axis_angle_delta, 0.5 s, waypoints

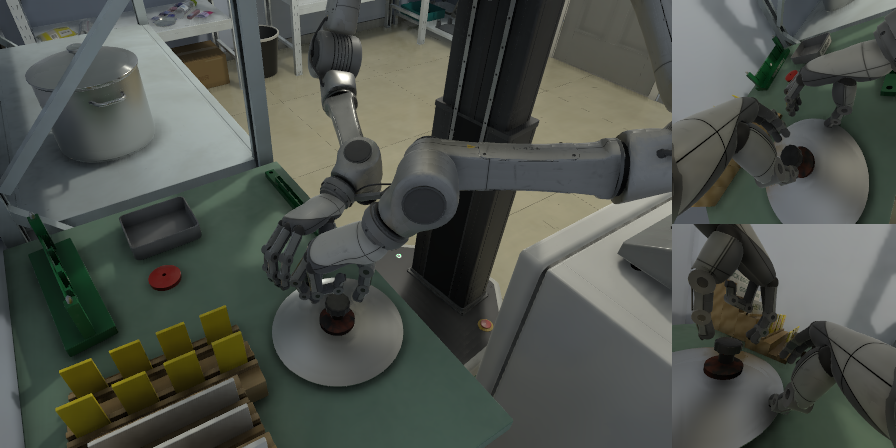R 558 160 886, 48 34 -81, 87 -7 48, 61, tips 12 13 134, 25 90 136, 6 89 135, -11 90 131. L 553 247 929, 1 2 -100, -75 66 1, 48, tips 13 -19 134, 25 -82 135, 7 -83 135, -11 -44 69. Base. Camera 841 614 1476, -46 -59 -66, -78 62 0

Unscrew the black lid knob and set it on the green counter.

right position: 0.1 0.0 -0.3; rotation: -0.30 -0.92 -0.26 0.4; gripper: 6.8; thumb: -0.1 -0.8 0.0; index: 0.0 0.0 0.0; middle: 0.0 0.0 0.0; ring: 0.0 0.0 0.0
left position: 0.0 0.1 0.0; rotation: -0.01 0.01 -1.00 55.9; gripper: 4.7; thumb: 0.0 0.0 0.0; index: 0.0 0.0 0.0; middle: 0.0 0.1 0.0; ring: 0.0 0.0 0.2
base: 0.0 0.0 0.0
